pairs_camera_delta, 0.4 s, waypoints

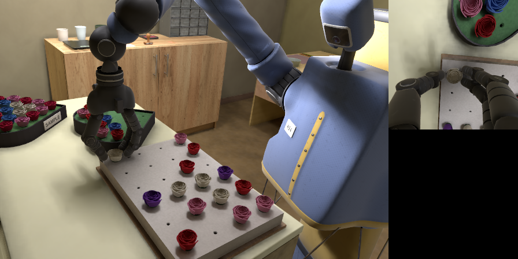R -202 52 777, -6 89 45, 80 -23 56, 36, tips 0 -30 177, 15 28 178, -15 28 178. Base. Camera 1256, 8 -89 -44

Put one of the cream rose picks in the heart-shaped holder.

position x=+0 y=+1 z=+0 rotation rx=-0.1 ry=+0.0 rz=+0.0 grip=-10 thumb thumb_x=+0 thumb_y=+6 thumb_z=+0 index index_x=+0 index_y=-5 index_z=+0 middle middle_x=+0 middle_y=-5 middle_z=+0 | base forward=+0 left=+0 turn_left=+0.0
